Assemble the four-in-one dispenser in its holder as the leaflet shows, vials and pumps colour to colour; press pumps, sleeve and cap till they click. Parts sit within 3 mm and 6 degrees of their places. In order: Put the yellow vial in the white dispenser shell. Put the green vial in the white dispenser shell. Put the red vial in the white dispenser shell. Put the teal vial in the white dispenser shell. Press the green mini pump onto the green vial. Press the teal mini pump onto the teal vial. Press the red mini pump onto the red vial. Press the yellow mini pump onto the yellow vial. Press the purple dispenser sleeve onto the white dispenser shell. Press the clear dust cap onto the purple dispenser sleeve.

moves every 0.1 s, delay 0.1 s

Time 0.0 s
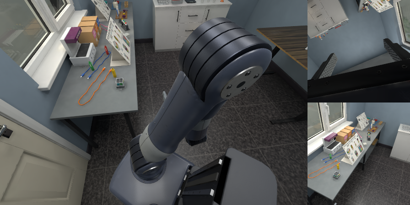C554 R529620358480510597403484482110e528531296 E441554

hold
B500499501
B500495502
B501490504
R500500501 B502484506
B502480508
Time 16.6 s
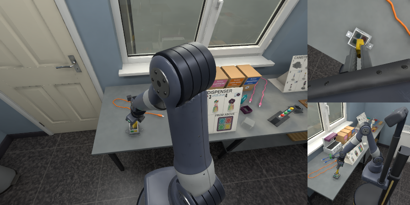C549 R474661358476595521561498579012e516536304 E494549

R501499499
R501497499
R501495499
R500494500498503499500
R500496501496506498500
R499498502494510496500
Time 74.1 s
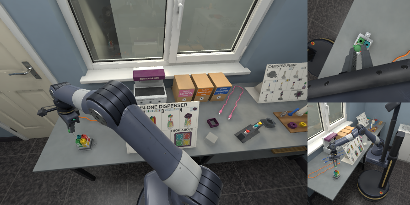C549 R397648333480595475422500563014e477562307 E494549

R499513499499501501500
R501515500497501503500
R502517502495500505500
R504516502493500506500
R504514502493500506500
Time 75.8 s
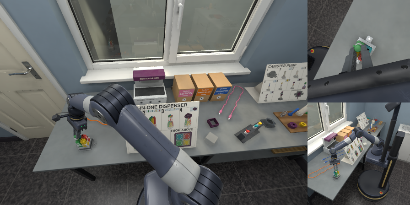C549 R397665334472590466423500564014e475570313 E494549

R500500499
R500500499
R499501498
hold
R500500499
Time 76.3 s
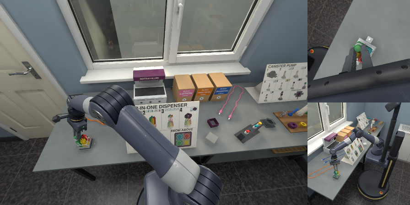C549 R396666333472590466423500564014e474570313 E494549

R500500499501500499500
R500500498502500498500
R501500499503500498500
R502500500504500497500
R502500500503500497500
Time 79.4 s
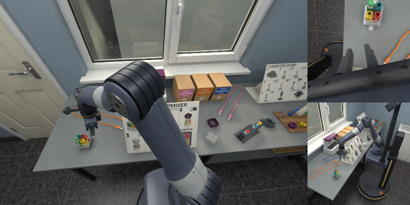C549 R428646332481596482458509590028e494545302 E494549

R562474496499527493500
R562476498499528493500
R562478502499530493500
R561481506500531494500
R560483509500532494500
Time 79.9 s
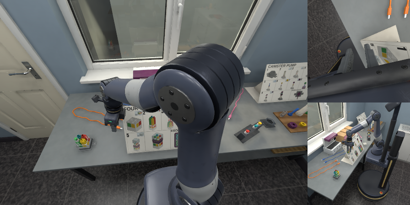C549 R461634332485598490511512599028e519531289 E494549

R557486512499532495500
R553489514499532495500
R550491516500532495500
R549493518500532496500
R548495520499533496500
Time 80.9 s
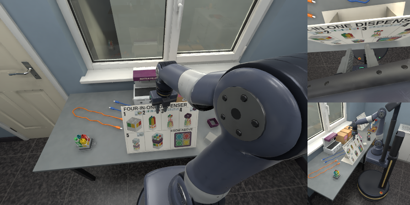C549 R514626351495600501597505524028e536527278 E494549

R551500510500533496500
R550500506500532497500
R551500502500532497500
R552500498500533496500
R550501493499532496500
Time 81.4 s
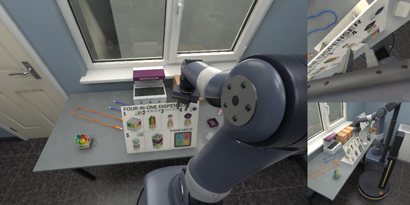C549 R543626354502600501591498459028e539527279 E494549

R550501489499533496500
R550502488500533496500
R550504489500533496500
R550506492499532496500
R552507494499532496500
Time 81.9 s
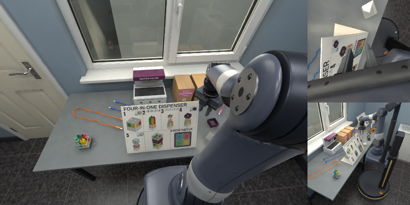C549 R567628349507600497556494417028e541527280 E494549

R552509495499532496500
R555511497499532495500
R557514501499532495500
R559517504499532495500
R561520508499531494500
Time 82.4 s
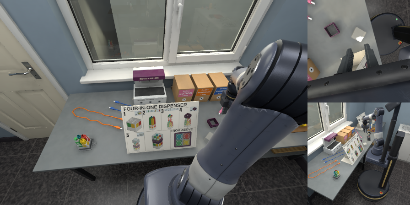C549 R596634348510599489499489401028e551530291 E494549

R561522512499530493500
R561525515499529493500
R559526516500528493500
R559527517500527493500
R557526517499525493500
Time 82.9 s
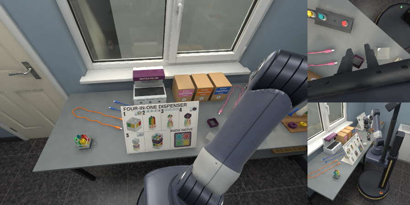C549 R627646355513597481446491416028e571542309 E494549

R558526518499525493500
R555525517500523492500
R547522514500520493500
R536517510500515494500
R523510507500509496500
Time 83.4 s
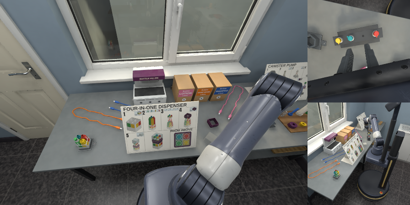C549 R655659363514595473416497446028e591566323 E494549

R512506504500505498500
R505502501
R501500499500501499500
hold
hold
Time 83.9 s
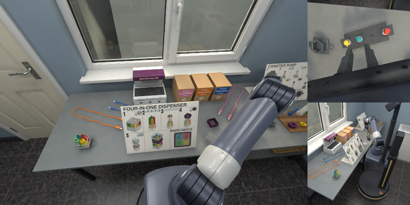C549 R660662365515595472412500452028e595574326 E494549

hold
hold
hold
R498499499
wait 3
R500509497500496500500
R501519494500492500500
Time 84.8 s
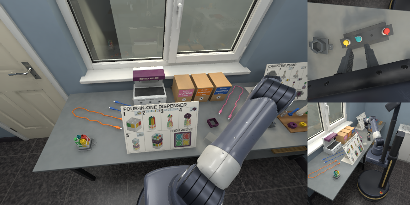C549 R660662365515595472412500452028e595574326 E494549

R502523492500492500500
R502521493500494500500
R502518494
R502516495
R501511496
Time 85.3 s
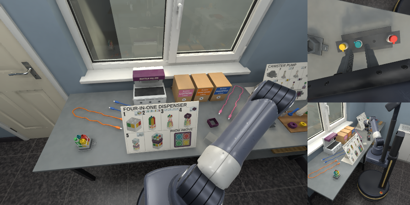C549 R661673362518595473418500443028e597576326 E494549

R500506498
R500502499
hold
hold
R499499499501500500472
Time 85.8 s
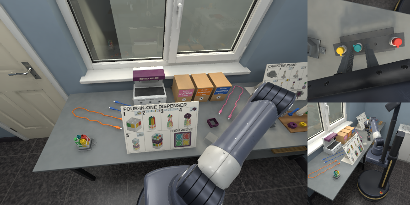C549 R661676361518595474418500443028e598578326 E494549

hold
hold
hold
hold
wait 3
R500484500
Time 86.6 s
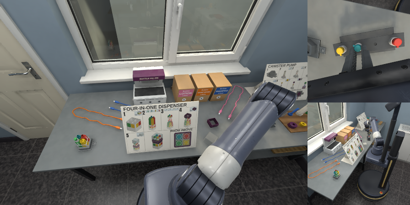C549 R661676361518595474418500443014e598577326 E494549

R499468499
R497453499500498501500
R493445498500495502500
R482442497500488504500
R469447494500482505500
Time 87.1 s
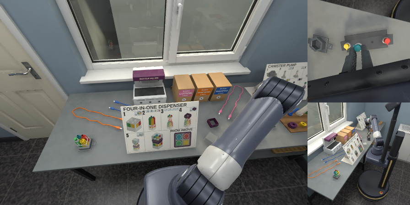C549 R660658361518595475420499440014e594567322 E494549

R455458491500479506500
R446469487499477507500
R442473486499476507500
R441473486500476506500
R442473486500475506500
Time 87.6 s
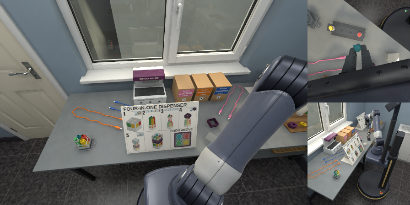C549 R637637356516597482450492414014e575544309 E494549

R442474486500474506500
R441475487500473506500
R440476489500472506500
R440479493500470505500
R439481496500468505500
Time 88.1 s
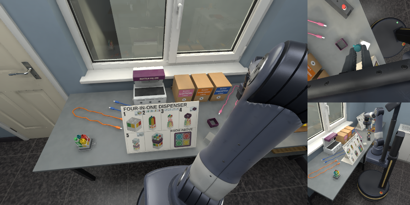C549 R606623348514599490498490400014e553530291 E494549

R441484499500468505500
R445487502500469505500
R447490505500469504500
R447492508500468504500
R448494509499468504500
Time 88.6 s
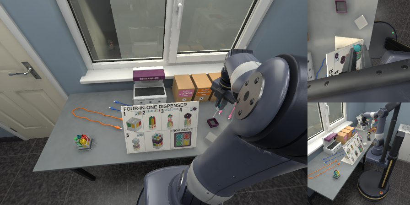C549 R572614348510600499560493420014e540526274 E494549

R449495511500467504500
R451497513500468504500
R450499513500468503500
R449500511500468503500
R449500507500468504500
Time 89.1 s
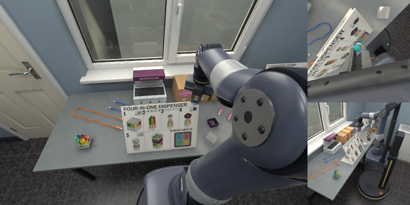C549 R548612353505600502593496463014e539526272 E494549

R449500501500468504500
R449501496500468503500
R450501492500468503500
R450500488500468504500
R451501483500468504500
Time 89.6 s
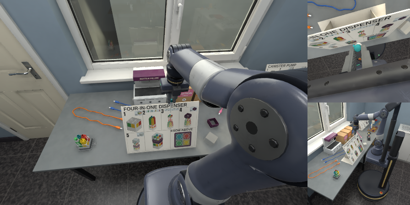C549 R518612352497600503596502527014e538526272 E494549

R453502480500468504500
R453503479499468503500
R452504480499468503500
R451506482500468504500
R449508484500467504500
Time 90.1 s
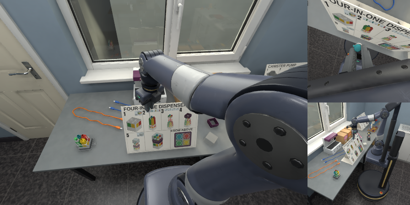C549 R495613342492600499568506573014e537526272 E494549

R447510487500468504500
R445512489499468505500
R442515492499469505500
R439518496500469505500
R438521500500470505500
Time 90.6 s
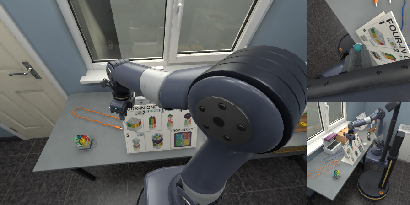C549 R466619334487599492514510598014e527528282 E494549

R439523503500472506500
R439525506500474506500
R440526508500475506500
R440526509500476507500
R440526509500477507500
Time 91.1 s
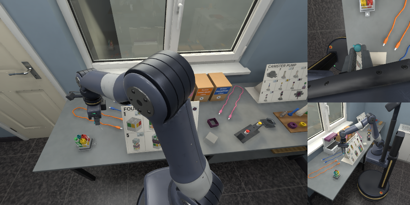C549 R434631336484597484463509592014e503538298 E494549

R443525508501478507500
R444525508501478507500
R452521506500482506500
R463517505500487505500
R476511503501491504500
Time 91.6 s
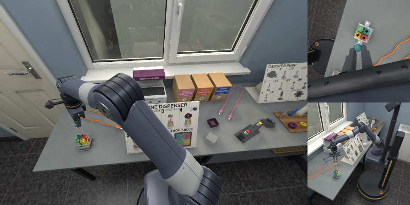C549 R404644339481596477429503570014e481559309 E494549

R488506501501495502500
R495502501
hold
hold
hold
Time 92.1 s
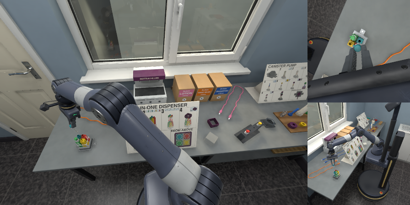C549 R396647341480595476423500563014e476566311 E494549

hold
hold
R503499499
hold
R502499500
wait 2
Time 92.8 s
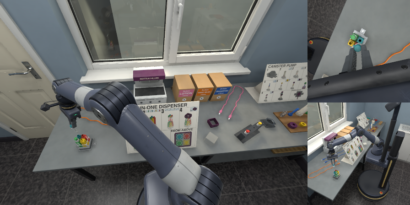C549 R397648341480595476423500563014e476565311 E494549

R498504496499500500500
R496508493
R497512494
R500513498
R501516500497500502500
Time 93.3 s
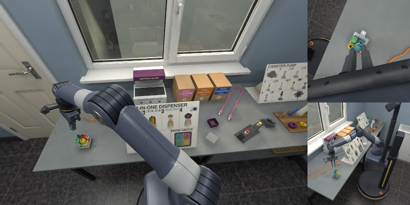C549 R396652339481595475423501563014e475567311 E494549

R502517501495500505500
R503517502493500506500
R503514502493500506500
R503508502496500504500
R502502500
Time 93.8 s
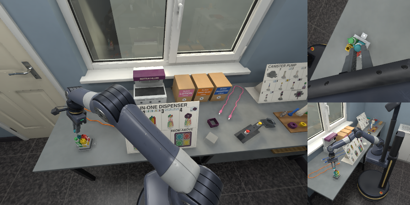C549 R396661340473590466423501563014e475571315 E494549

hold
hold
R501504499
R501508499
R501510499
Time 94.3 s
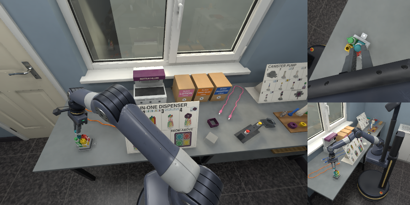C549 R396662340473590466423501563014e475572316 E494549

R501508499
R500505498
R500502498
R500501499
R500501499
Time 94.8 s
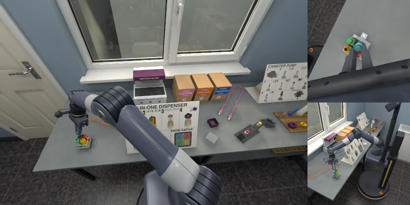C549 R396665339473590466423501563014e474574316 E494549

hold
R500500498
R500500498501500499500
R500500498
R500500499502500498500
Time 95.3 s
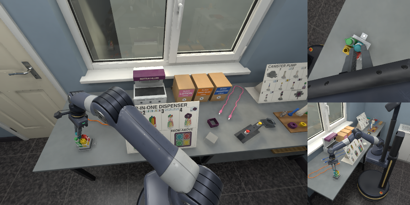C549 R396666339473590466423501563014e473574316 E494549

R501500499503500498500
R501499499504500497500
R501499500503500497500
R501500500502500498500
R501499499501500500500
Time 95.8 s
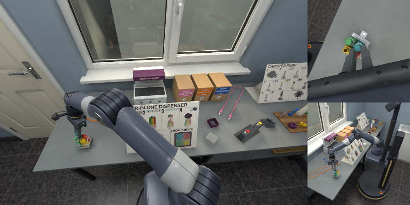C549 R396667339478593471423501563014e472574314 E494549

R501498499
hold
R501500500
R501502500502500498500
R501504500504500497500
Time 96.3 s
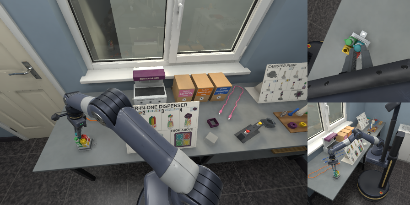C549 R396667339479594472423501563014e472574314 E494549

R501505499503500498500
R501505499
R501505499
R501506499
R502507500
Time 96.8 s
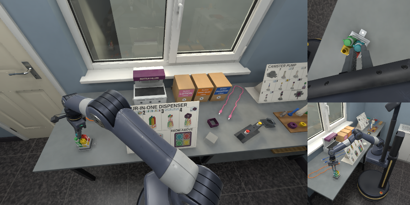C549 R395669339480595475423500563014e471575313 E494549

hold
R502506499
hold
R502505499501500499510
R502502499500500500507
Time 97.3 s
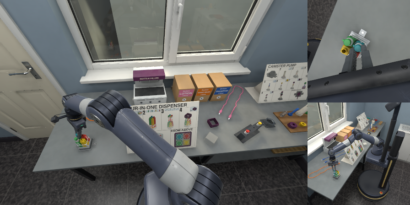C549 R395669339480595475423500563014e471575313 E494549

R501497500
R504485500
R509471500500501500507
R525466497500503500500
R542469493500506500500
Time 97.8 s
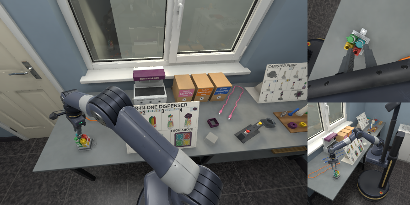C549 R398661339480595475423501564028e473571312 E494549

R553470490500508500500
R557473489500508499500
R559474488501508499500
R560473488501509499500
R559474488500510499500
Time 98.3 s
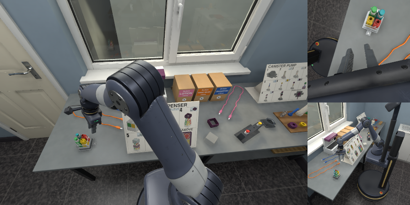C549 R427646334476595479434500575028e494546304 E494549

R560475490500511499500
R561476493500512499500
R561477497500514499500
R562479502500516499500
R564482507500519499500
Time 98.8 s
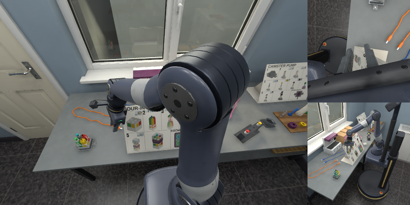C549 R459633331472595485453500588028e520531290 E494549

R564485513499521499500
R563487519499524499500
R562491524500525499500
R561493528500527499500
R559496531500527499500
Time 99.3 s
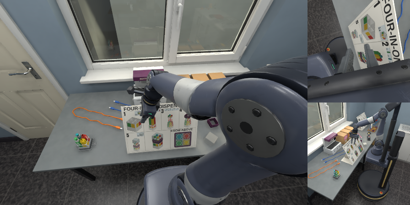C549 R495626342469595499499501600028e537526274 E494549

R560498532500528498500
R562499527500528499500
R566500521501528499500
R567500513501528499500
R568500506500528499500
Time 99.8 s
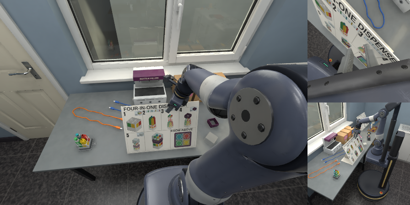C549 R525626354472595513544501590028e539526274 E494549

R567501497500528499500
R567503490500528499500
R566505487500528499500
R567508487500528499500
R566510488500527499500
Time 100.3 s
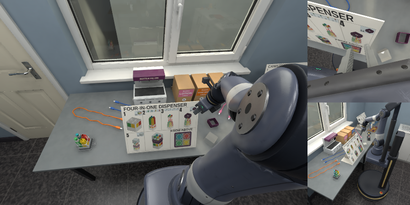C549 R560628351482595525583501555028e539526271 E494549

R566513489500526499500
R566517491500525499500
R567520493500524499500
R566523495499523499500
R564526496500521499500
